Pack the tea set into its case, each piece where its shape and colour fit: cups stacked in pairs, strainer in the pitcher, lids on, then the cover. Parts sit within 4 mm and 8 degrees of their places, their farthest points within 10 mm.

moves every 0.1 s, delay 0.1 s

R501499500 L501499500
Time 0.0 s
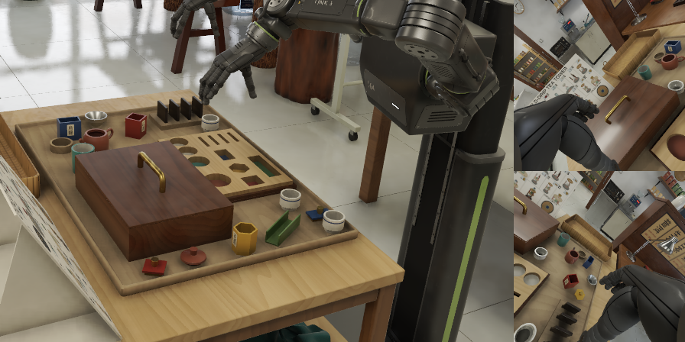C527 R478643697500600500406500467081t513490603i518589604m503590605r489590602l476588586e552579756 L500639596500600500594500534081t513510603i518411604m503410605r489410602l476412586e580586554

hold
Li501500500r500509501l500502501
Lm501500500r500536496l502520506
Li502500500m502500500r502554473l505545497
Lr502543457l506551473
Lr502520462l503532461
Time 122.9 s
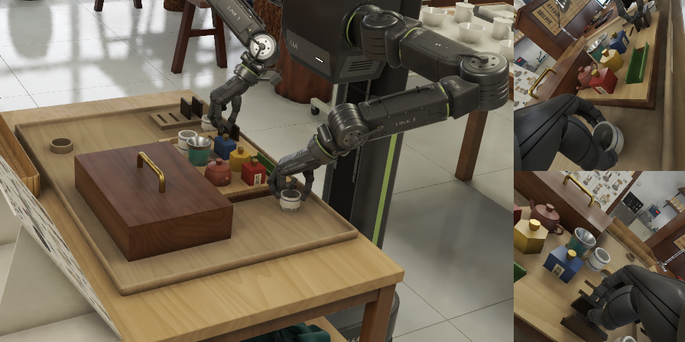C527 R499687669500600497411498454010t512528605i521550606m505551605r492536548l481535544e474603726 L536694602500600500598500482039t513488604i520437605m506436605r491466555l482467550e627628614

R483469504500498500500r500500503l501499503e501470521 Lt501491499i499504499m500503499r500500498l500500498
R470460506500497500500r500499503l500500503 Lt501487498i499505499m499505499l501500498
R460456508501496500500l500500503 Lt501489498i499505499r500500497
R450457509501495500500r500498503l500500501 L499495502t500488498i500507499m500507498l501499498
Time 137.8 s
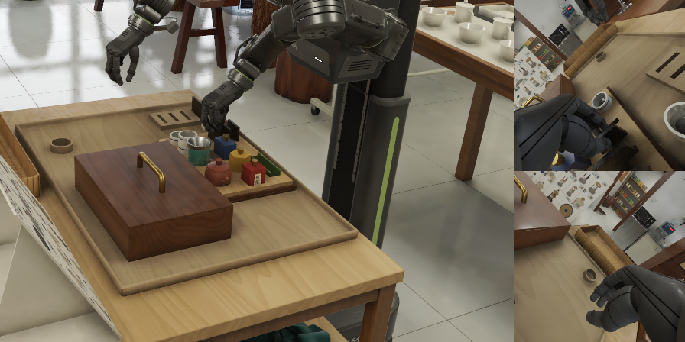C527 R439667677500600500424500435012t512526605i520552606m505552605r492533555l483533550e461600765 L493688666500600500587500549006t512471605i520453606m505453606r491465548l482465544e542602621

L500490503t500501500i500499500m500499500
L498483510t500505500i500494500m500494500r500500502l500500501e499486508
L495477521t501504500m500495500l500501503e493482516
L492478535r500501505e481484526
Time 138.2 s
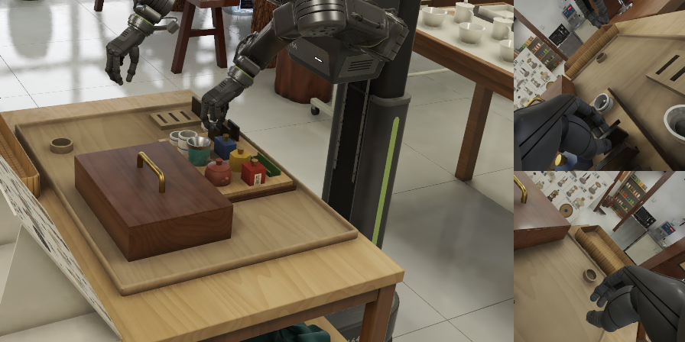C527 R439667677500600500424500435012t512526605i520552606m505552605r492533555l483533550e461600765 L492685667500600500587500549012t512474605i520449606m505449606r491465549l482465544e541598623

L488484549r500500503l501502503e469485540
L485492559r500500503l501501502e461486554
L484497566l501501502e460490562
L484499567r500500502e463498561
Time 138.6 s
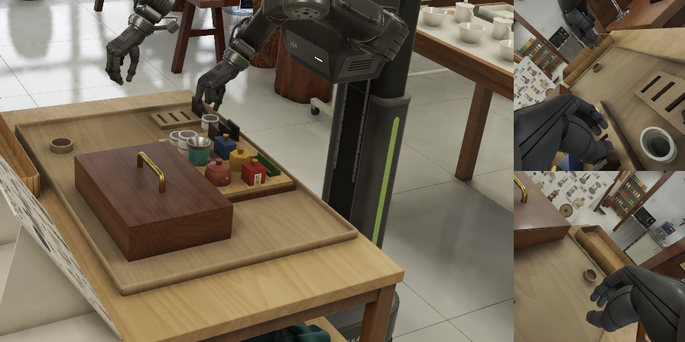C527 R439667677500600500424500435012t512526605i520552606m505552605r492533555l483533550e461600765 L488680682500600500587500549016t512475605i520446606m505447606r491465553l482467548e530593638

L485499565l500500502e467512551
L487499557e471524535
L490500545r500501501e476531522
L493501531e483529511
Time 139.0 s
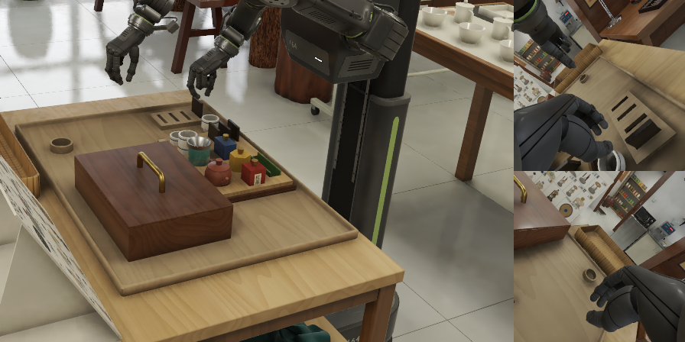C527 R438667677500600500424500435012t512526605i520552606m505552605r492533555l483533550e461600765 L482680702500600499587500549016t512475605i520446606m505447606r491466555l482467550e520598652

L497504517e489523504
L499505507
hold
hold
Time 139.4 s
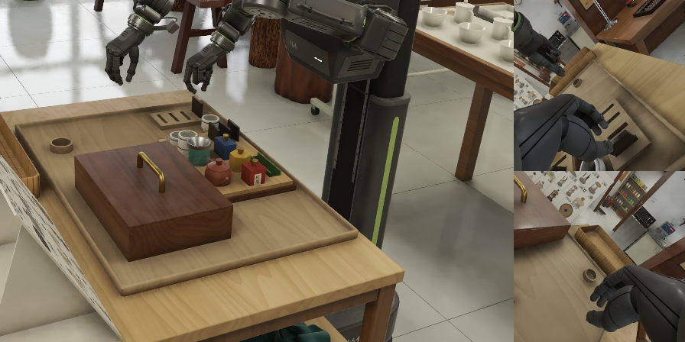C527 R438667677500600500424500435012t512526605i520552606m505552605r492533555l483533550e461600765 L480681708500600500587500549016t512475605i520446606m505447606r491466555l482467550e517604653

hold
hold
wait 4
L502507500
L502514500
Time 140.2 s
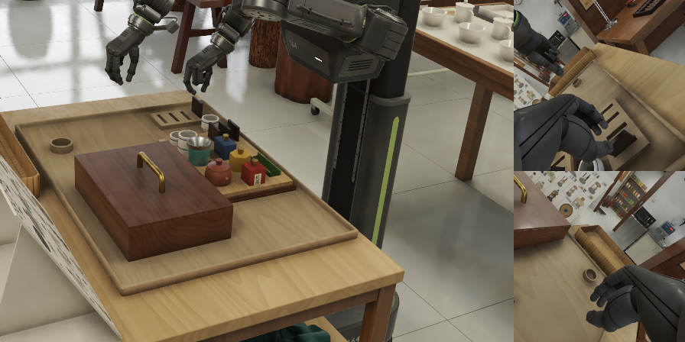C527 R438667677500600500424500435012t512526605i520552606m505552605r492533555l483533550e461600765 L480682708500600500587500549016t512475605i520446606m505447606r491466555l482467550e517605653

L502519500
L502519500
L501515500
L502511500t500496500i500504500m500504500
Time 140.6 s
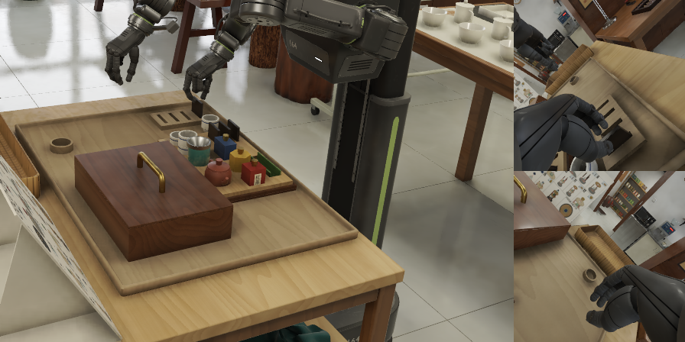C527 R438667677500600500424500435012t512526605i520552606m505552605r492533555l483533550e461600765 L481688708500600500587500549016t512475605i520446606m505447606r491466555l482467550e515608654

L501507500t500494500i500506500m500506500
Lt500494500i500506500m500506500
L501502500t500494500i500507500m500506500
Lt500494499i500507499m500506499
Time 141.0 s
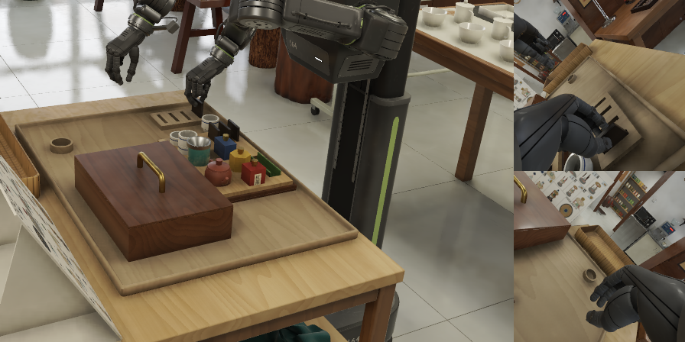C527 R438667677500600500424500435012t512526605i520552606m505552605r492533555l483533550e461600765 L480690708500600500587500549005t512470605i520452606m505453606r491466555l482467550e515610655

Lt500497499i499503499m500502499
Lt501492497i499503498m500503498r500500499l500500499
Lt501489496r500500497l501500498
Li499504499m500505498
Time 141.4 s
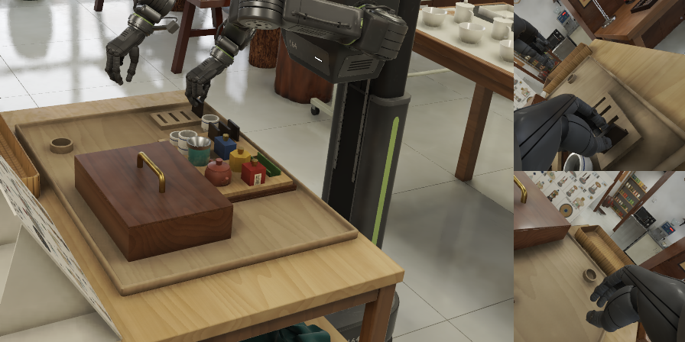C527 R438667677500600500424500435012t512526605i520552606m505552605r492533555l483533550e461600765 L481690708500600500587500549003t513469605i521453606m505453606r491466554l482467549e515610655

Lt501491497i499505498l501500498
Lr500500498l500500498
L502497500
L502494499r500500498l500500498
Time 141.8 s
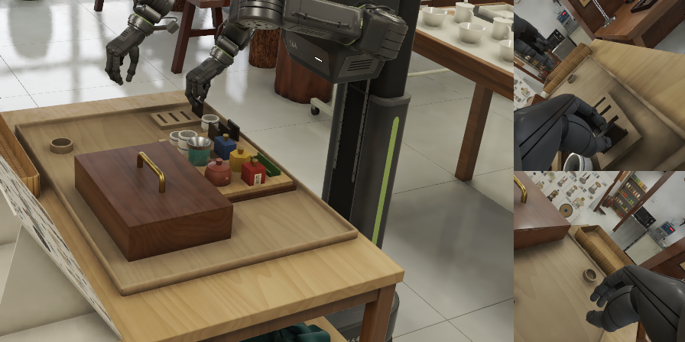C527 R438667677500600500424500435012t512526605i520552606m505552605r492533555l483533550e461600765 L481690708500600500587500549003t513469605i521454605m506454606r492467552l482467547e515610655

L502488498
L502482494r500499498l501499498
L503471484e514474485
L504461472e525455480
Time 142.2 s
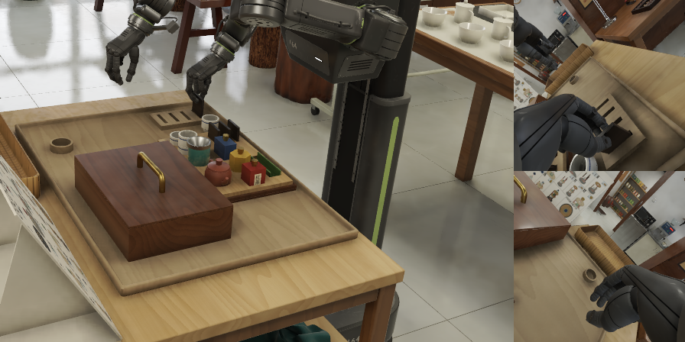C527 R438667677500600500424500435012t512526605i520552606m505552605r492533555l483533550e461600765 L481685706500600500587500549003t513469605i521454605m506454606r492466550l483466545e516606652

L507457456e536451467
L509460443m499505497r500499499l500499499e543460455
L510471435e546476445
L510484431e547489443
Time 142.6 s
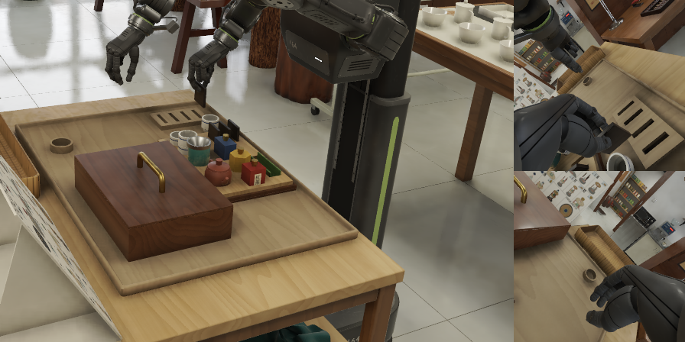C527 R439666677500600500424500435012t512526605i520552606m505552605r492533555l483533550e461600765 L483673691500600500587500549003t513469605i521454605m505454606r492465549l482465544e529593640

L510493431e547499446
L510499434e546504452
L509504445
L507511457
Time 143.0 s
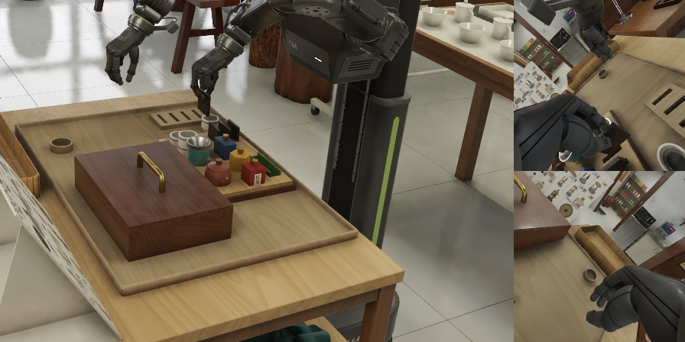C527 R439667677500600500424500435012t512526605i520552606m505552605r492533555l483533550e461600765 L487672669500600500587500549003t513469605i521454605m505454605r492465548l482465544e544593624

L505522473
L503531485
L502530495
L501524499
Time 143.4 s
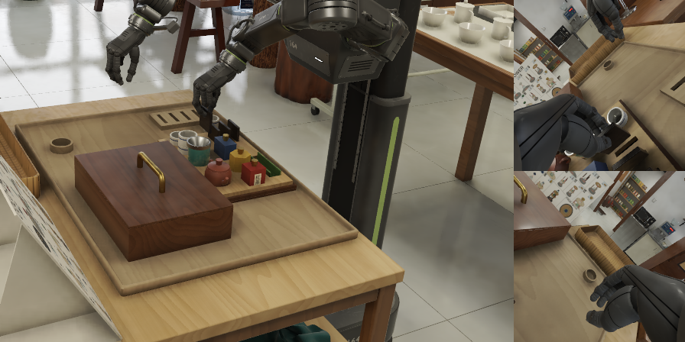C527 R439667677500600500424500435012t512526605i520552606m505552605r492533555l483533550e461600765 L488680662500600500587500549003t513469605i521454605m505454605r492465548l482465544e547599619

L501514501
hold
hold
hold
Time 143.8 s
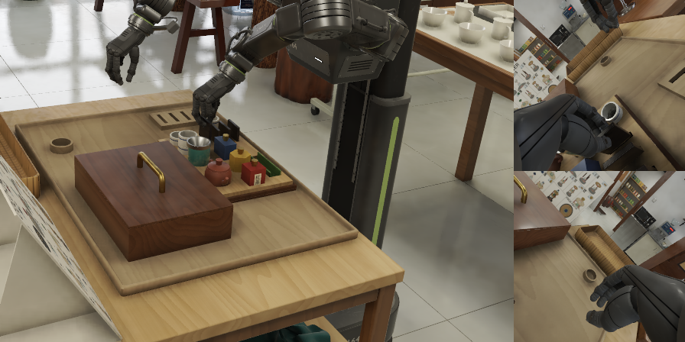C527 R439667677500600500424500435012t512526605i520552606m505552605r492533555l483533550e461600765 L488683662500600500587500549003t513469605i521454605m505454605r492465548l482465544e545601619

hold
hold
hold
L500499501e498497503
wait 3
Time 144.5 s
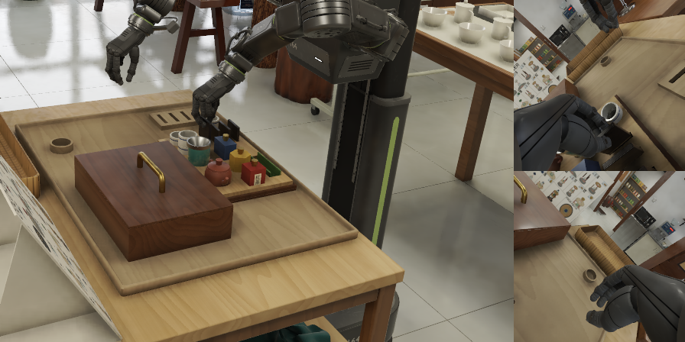C527 R439667677500600500424500435012t512526605i520552606m505552605r492533555l483533550e461600765 L488683662500600500587500549003t513469605i521454605m505454605r492465548l482465544e545601620

L501500500
L500501500500501500500
L500502500
L500503500
L501505500
